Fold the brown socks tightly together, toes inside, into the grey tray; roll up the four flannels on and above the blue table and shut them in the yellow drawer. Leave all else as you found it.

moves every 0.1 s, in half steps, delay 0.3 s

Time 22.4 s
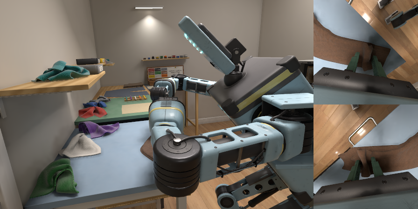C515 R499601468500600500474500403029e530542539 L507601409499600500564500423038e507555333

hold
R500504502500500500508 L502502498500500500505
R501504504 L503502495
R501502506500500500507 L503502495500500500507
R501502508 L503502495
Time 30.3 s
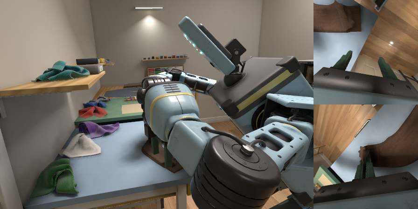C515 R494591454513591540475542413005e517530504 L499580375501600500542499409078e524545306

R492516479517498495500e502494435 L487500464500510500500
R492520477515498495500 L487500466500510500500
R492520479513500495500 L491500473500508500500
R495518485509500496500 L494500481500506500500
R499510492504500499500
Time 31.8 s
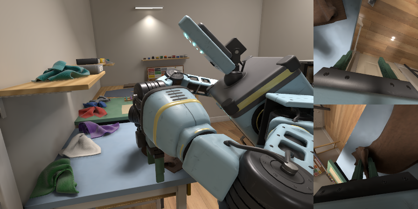C515 R491597445519578559479562424015e516531478 L495580362501600500530500404078e533547298

R492470477491500504500
R492466481489500504505
R495466487485500505500
R499472492481500506504
R500476500477500506500
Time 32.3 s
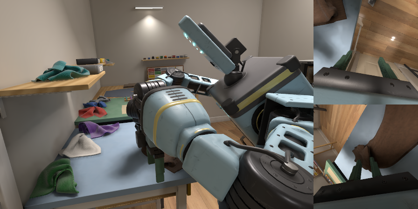C515 R489591439517583553478555420030e517529477 L495580362501600500530500404078e533547298

R503478506475500507505
R504482511475500509500e508476566
R505484515475500509504e511478567
R505488515473500507500e511484569
R505492515473500507500e509496570
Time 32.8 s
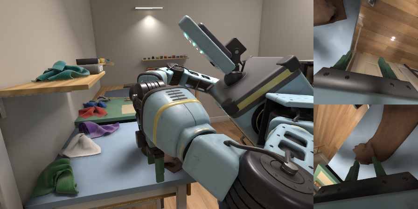C515 R490585439512593536475538411039e518524486 L495580362501600500530500404078e533547298

R505496515475500509500e511500567
R505500515475500509500
R505502515473500507500
R505502515473500507503
R505502517475500509500
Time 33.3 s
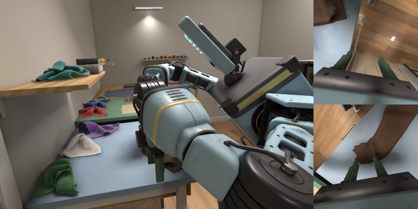C515 R491582443503599510473511404043e521521508 L495580362501600500530500404078e533547298

R505502517475500509500
R506504519475500507500
R506506521475500507500
R506506521473500509500
R508506521473500507503
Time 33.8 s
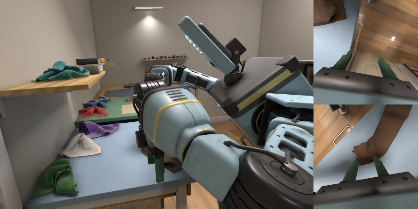C515 R492583448496599488473487405046e526525523 L495580362501600500530500404078e533547298

R508508523475500507500e538528562
R508512523475500509500e539530556
R506510519479500508500e533530545
R505508513487500505500e524522532
R503504506492500501500e513510516
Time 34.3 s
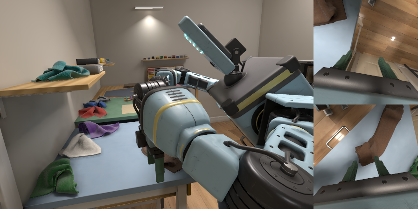C515 R494585454488592462475460412049e537534545 L495580362501600500530500404078e533547298

R500502502
hold
hold
R497502496504498499500
R492504491509498496497
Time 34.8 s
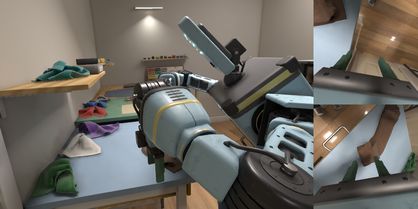C515 R495586456486588456476453415049e540537549 L495580362501600500530500404078e533547298

R490508488515498495500
R490512488519498494500
R488516490519498494500
R490518490519498494497
R493520493521498494500
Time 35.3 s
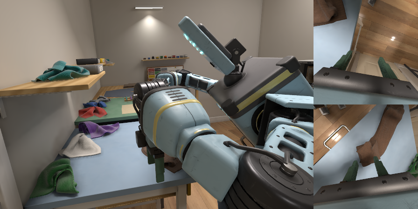C515 R493587454489592463476461411046e536536545 L495580362501600500530500404078e533547298

R495520495521498494500
R496522499519498494500
R498524500515498495500
R500528502
R500532502504500499500e495506495
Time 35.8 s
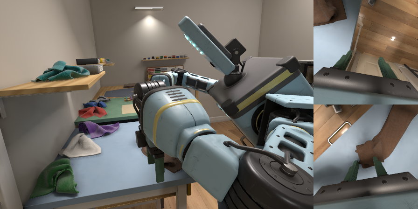C515 R491593452495598481476480405043e528533533 L495580362501600500530500404078e533547298

R500526502e497502496
R500518498500500500497
hold
hold
hold
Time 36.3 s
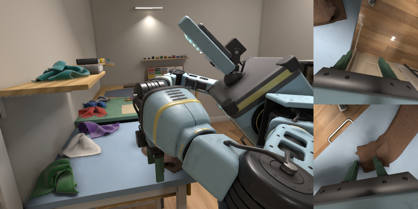C515 R491600452497599487476487404043e526534529 L495580362501600500530500404078e533547298

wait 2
R500502500
R500504500
hold
R500504500
R500504500
R500504500
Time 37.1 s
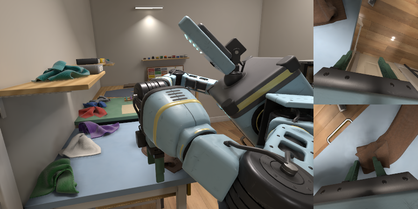C515 R491601452497599487476486404040e525534529 L495580362501600500530500404078e533547298

R500504500
hold
R500506500500500500493
R500504498
R499504496500500500490
hold
R498504498502500500493
R497504496
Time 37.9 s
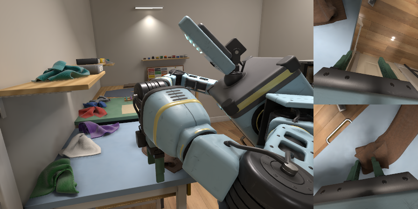C515 R491601452497599486477486404029e525535529 L495580362501600500530500404078e533547298

R499506496502500500494
R499506496
R500504498500500500493
R499504496
R499506496502500500494
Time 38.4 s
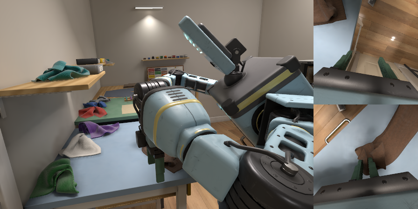C515 R491601451497599486476486404017e525535528 L495580362501600500530500404078e533547298

R499504496502500500494
R497504496
hold
R499504496
hold
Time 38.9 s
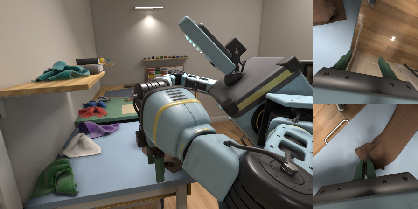C515 R491600450496599487476486404008e524534527 L495580362501600500530500404078e533547298

R500506498
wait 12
R500498500502498500500
R500490498506496497500
R501480494509494496500
R502472491512492498500
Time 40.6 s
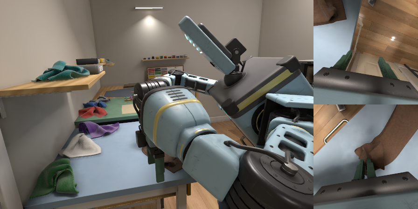C515 R490600449497599487476486404008e524534527 L495580362501600500530500404078e533547298

R502468489512488498500
R501470485514486497500
R503476481516484499500
R504478479514482499500
R504482479512482500500
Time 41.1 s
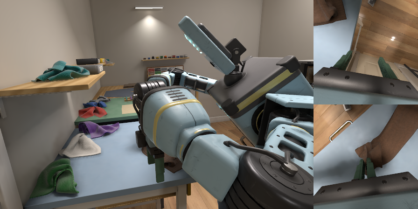C515 R491595448499600495483495402008e522531521 L495580362501600500530500404078e533547298

R504488481512482500500
R504490479512480500500
R504490479512480500500
R504492479513480502500
R504494477511480502500
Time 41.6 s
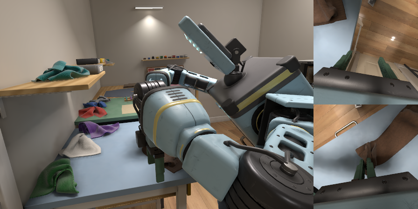C515 R492589442500600508501508400008e519526508 L495580362501600500530500404078e533547298

R504496477511480502500e499486462
R504498479511480502500
R504502479511480502500
R502504479511480502500
R502506479511480502500
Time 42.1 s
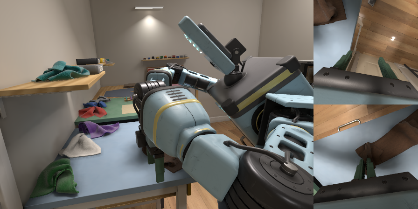C515 R493587436497598518517518403008e519524500 L495580362501600500530500404078e533547298

R504508477511480504500
R504508477509480504500
R504510479509480504500
R504514481511480504500
R504518481513482506500
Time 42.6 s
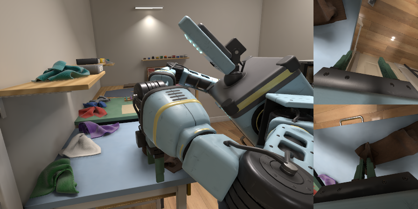C515 R494589430490596526534528410008e518523490 L495580362501600500530500404078e533547298

R503522481512484508500
R503524481509484506500
R501520485509486504500
R502514491507490503500
R501508496
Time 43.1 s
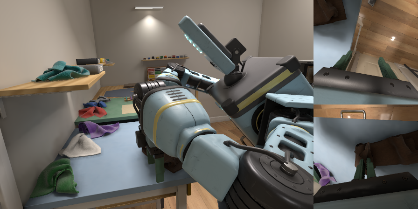C515 R495593425480592533547539421008e518524481 L495580362501600500530500404078e533547298

hold
hold
hold
hold
R502502498500500500505
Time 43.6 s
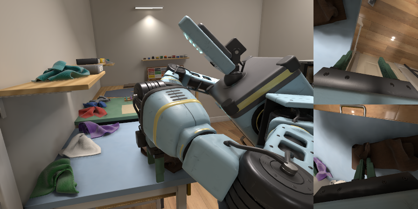C515 R495596423475590536552543426008e518525477 L495580362501600500530500404078e533547298

R505504495
R506502491500500500508
R508500488
R508498488
R505498493e499506494
Re493520503
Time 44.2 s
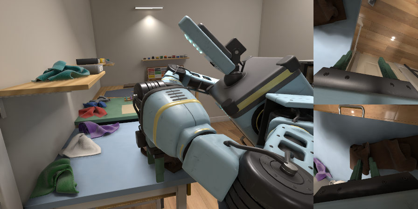C515 R496597421475590536552543426021e518525476 L495580362501600500530500404078e533547298

Re488532510
R501494496500500502503
R508482488e500502492
R508482488e499506496
R503492495e494520501
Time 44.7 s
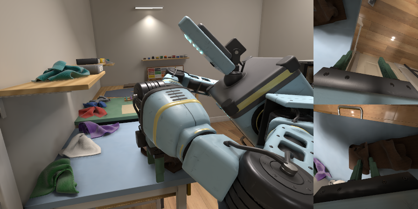C515 R497596420475590536552543426024e517530476 L495580362501600500530500404078e533547298

R500500500e489534506
R502496498500500500503e491536506
R505486493e495524497
R506480491e499510494
R505488495e497516496
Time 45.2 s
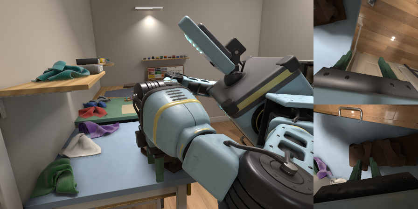C515 R499594418475590536552544426027e516534476 L495580362501600500530500404078e533547298

Re495526497
Re496530499
R502496498
R503490495
R503490495
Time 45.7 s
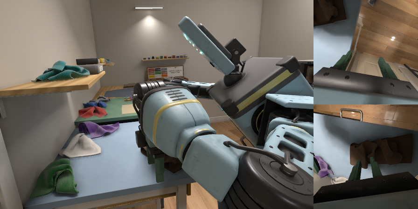C515 R499590417475590536552544426027e515540475 L495580362501600500530500404078e533547298

hold
hold
R495492507496504499505e500482512
R493484516491510496513e499476529
R493474526485514495500e500468543 L501498504498498502500
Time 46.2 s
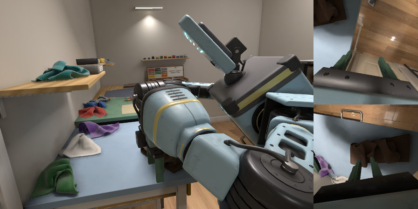C515 R500589416475590536552544426027e515541474 L495580362501600500530500404078e533547298

R492468532480518494509e501466557 L503498506498496502500
R491468538476520492500e505464568 L505500507500496500500
R489478541478520492507e507468570 L505502507500496500500
R491484547480520494500e512468571 L506498509500494500500
R492490552480520494500e513480577 L509498513500492500494
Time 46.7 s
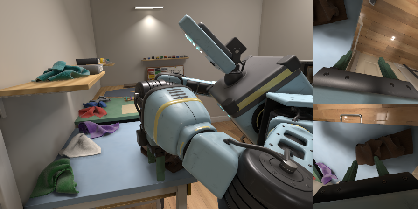C515 R498583422483595527544532416049e515534483 L495580362500600499531500405078e533546299

R494496562484518493500e511498579 L514502520500490500500
R493500571489514494504e513506577 L517506527500488502494
R493502573491514496500 L523510534500486500500
R494502574493514495500 L528512541500486500496
R494502574493512497500 L531510545500486500500
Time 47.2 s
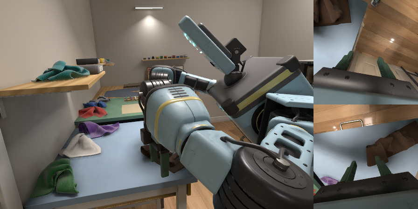C515 R495580439493599511528513405060e518529508 L499580367499600499539500408068e531546300

R496504576493512497504 L532514549502486500496
R498504576493510495500 L532514551502488500500
R498506576495510495500 L534516552500490500497
R500506575495510497500e536510560 L534516552500490498500
R501508571495510497500e537508556 L534514551502490498500
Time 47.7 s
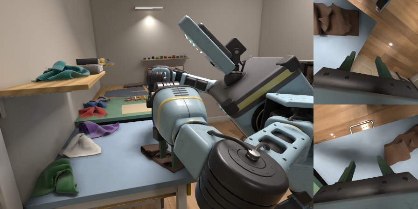C515 R494580457497600505518506402064e523532525 L506583378499600500550500414060e526546305

R501506559495508497500 L529512543502492500500
R500504543498506498503 L520508531500494500500
R500502520 L511506514500496500500
R499502506 L503502506
R500500500500500500500 L500500500
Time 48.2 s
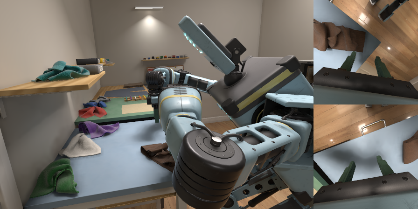C515 R494582477500600500509500400067e534536542 L515587392500600499558500418057e517546316

hold
hold
hold
L495498507500502500497
L489496518500504500500
L481494528500508500500
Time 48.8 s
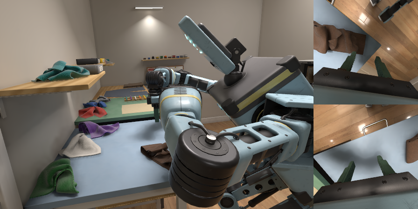C515 R494582477500600500509500400067e534537543 L515587392500600500558500419057e516546317

L478492535500510500500e480490536
L477492539500510500500e480486536
L477494539500510500497e481492538
L475496539500510500500
L475498539500510500500
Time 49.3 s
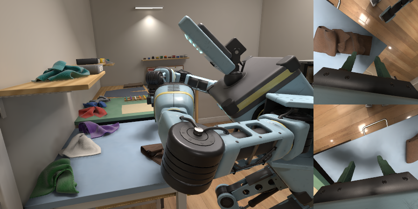C515 R494582477500600500509500400067e534537543 L511586399500600500553500415054e513545322

L477498539500510500500
L477498539500510500497
L475498537500510500500
L475498537500510500500
L475500539500510500500
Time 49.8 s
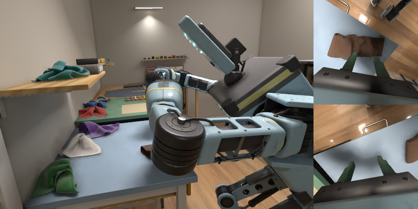C515 R494582477500600500509500400067e534537543 L505585410500600499545499411048e508544333

L477502539500512500500
L477504537496512501500
L477506537494510499497
L477508537493510497500
L476510535493510497500
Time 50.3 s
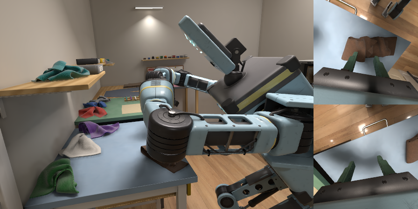C515 R494582477500600500509500400067e534537543 L498585421501600499535498407048e504544344

L476514535494510499500e495498550
L478518533492512500497e499486547
L481524526491512498500e500494541
L486530521491512498500e499508537
L494540511494508499500e498516523
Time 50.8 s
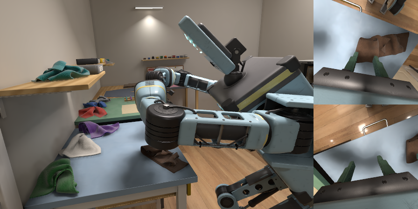C515 R494582477500600500509500400067e534537543 L491588430502600492526491404042e502544358

L498542502498504500500
L500534500
L500526500
L500514500
hold
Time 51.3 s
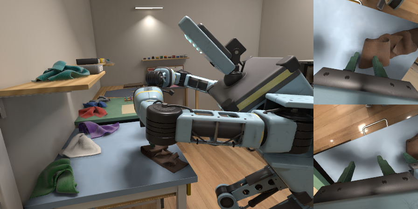C515 R494582477500600500509500400067e534537543 L489597434503599486518486403042e502545366

hold
L500502500
L500504500
hold
L500504500
hold
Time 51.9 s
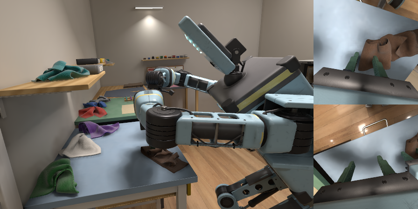C515 R494582477500600500509500400067e534537543 L489600434503599486519486403042e502547366

L500504498
L500504498
hold
L500504500500500500495
L500506498
L501504496500500500489
L501504496
L502504498502500500490
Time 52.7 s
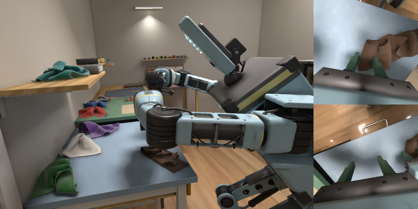C515 R494582477500600500509500400067e534537543 L489600434503599486519486403037e502548366

L502504498502500500490
L502506498500500500496
L500506498
L500504498502500500492
L501504496
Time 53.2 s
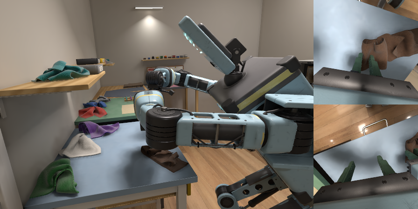C515 R494582477500600500509500400067e534537543 L489600433503599486519486403018e502548364

L501506496500500500497
L501506496
L501504496
L501504494
hold
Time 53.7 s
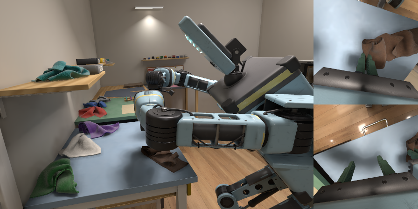C515 R494582477500600500509500400067e534537543 L489600432502599486519486403007e502548364

hold
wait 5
L502498498504498499500
L501490496508496500500
L503482493513494502500
L505474493515492503500
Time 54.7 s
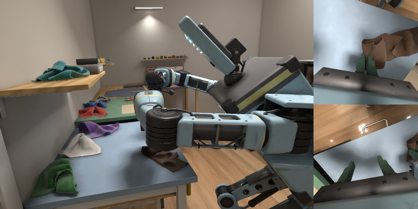C515 R494582477500600500509500400067e534537543 L489600431502599486519486403007e502548363

L506474491517488505500
L508478490517486505500
L508482488517486505500
L508484488517486505500
L510486486515484505500
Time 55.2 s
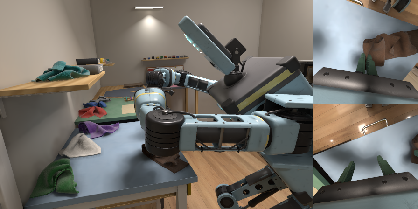C515 R494582477500600500509500400067e534537543 L490595430500600498526498403007e502547355

L512490486513484506500
L510494488513484506500
L510494486513484506500
L510494486513482506500
L510494486513482506500
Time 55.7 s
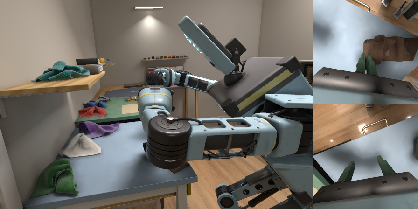C515 R494582477500600500509500400067e534537543 L493590426493599514540516410006e505548341

L512496486511484506500e512498467
L512498486512484508500e514496465
L510502486512484508500
L510504486512482508500
L510504486512482510500
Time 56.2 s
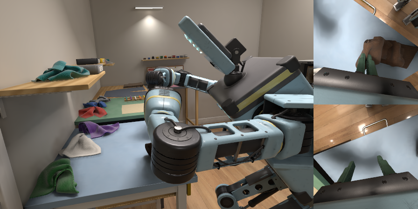C515 R494582477500600500509500400067e534537543 L496589422485596523552527419006e507549333

L510506486512484510500
L512508486510484510500
L510508486510484510500
L508510488512484510500
L508512486512486512500
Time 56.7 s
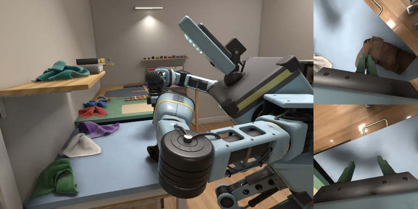C515 R494582477500600500509500400067e534537543 L499590418472591531561542433006e511551324

L508516488511488514500
L506516489511488514500
L505514493510488510500
L501510496505492507500
L500508498503496504500
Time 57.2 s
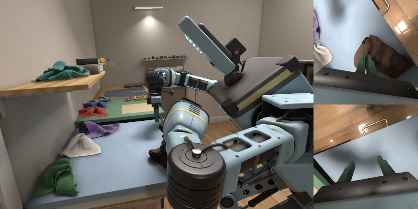C515 R494582477500600500509500400067e534537543 L501594415457583536563556447006e515556319

hold
L500500500
hold
hold
hold
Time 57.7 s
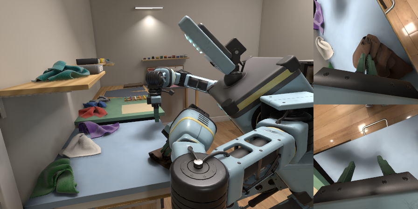C515 R494582477500600500509500400067e534537543 L502595414451579537563561453006e515558318

hold
hold
L500500500500500500507
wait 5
L500500500497500496505
L502496500495500493513
L504492497490502490500
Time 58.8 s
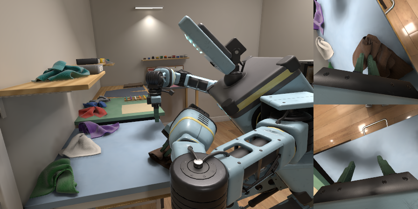C515 R494582477500600500509500400067e534537543 L502595414451579537563561453013e515558318

L506488497487502484504e490470514
L507480495484502481500
L511474494482506481504
L511474492482506481500
L508476490482506479510
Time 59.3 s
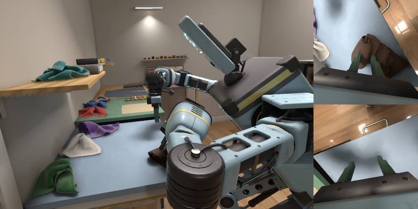C515 R494582477500600500509500400067e534537543 L502593413460586530568550447030e514554320

L508478488482510481500
L506480489482512481509
L506482487482512481500
L505484483484512481509
L504486481484512481500
